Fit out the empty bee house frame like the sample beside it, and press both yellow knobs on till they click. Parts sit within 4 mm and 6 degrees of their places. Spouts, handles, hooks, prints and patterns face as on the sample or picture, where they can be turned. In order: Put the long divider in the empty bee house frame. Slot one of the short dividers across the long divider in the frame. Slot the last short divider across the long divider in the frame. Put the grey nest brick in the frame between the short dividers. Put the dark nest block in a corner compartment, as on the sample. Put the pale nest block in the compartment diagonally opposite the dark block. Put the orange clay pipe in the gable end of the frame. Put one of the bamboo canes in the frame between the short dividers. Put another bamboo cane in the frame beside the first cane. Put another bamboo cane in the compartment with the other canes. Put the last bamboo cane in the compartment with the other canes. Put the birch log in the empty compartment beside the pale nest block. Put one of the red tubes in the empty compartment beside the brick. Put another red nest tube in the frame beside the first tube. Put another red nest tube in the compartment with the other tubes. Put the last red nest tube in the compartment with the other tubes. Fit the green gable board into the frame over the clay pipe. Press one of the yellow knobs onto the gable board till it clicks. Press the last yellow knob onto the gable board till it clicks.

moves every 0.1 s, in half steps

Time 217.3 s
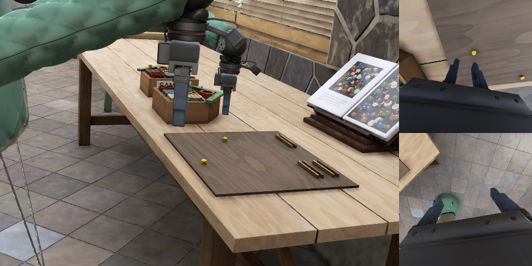C517 R499556472500600500500500400110e394544416 L530604657500600501498501400029e454522755

L505562465498494499500
L502548486
L499530497
L497514501
hold
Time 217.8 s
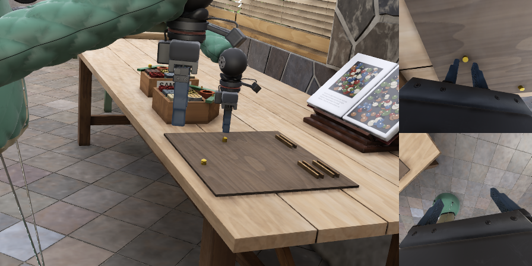C517 R499556472500600500500500400110e394544416 L531616652500600500500500400029e459528752

hold
hold
hold
hold
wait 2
L499498504
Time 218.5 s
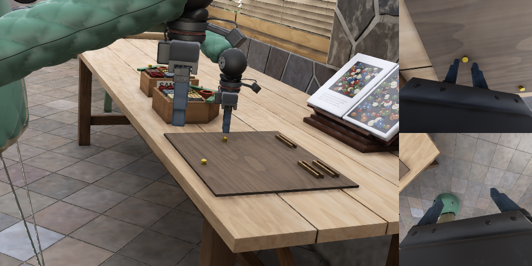C517 R499556472500600500500500400110e394544416 L531616652500600500500500400029e459528752

hold
hold
hold
L497510503
L497524501e515510484
L497532501e514512486
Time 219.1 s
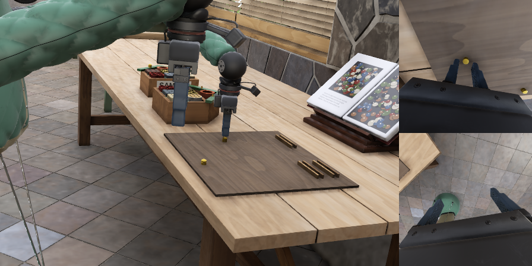C517 R499556472500600500500500400110e394544416 L531619652500600500500500400029e459528751

L499528502e513516488
L497522501
L497514501
L497506501
hold
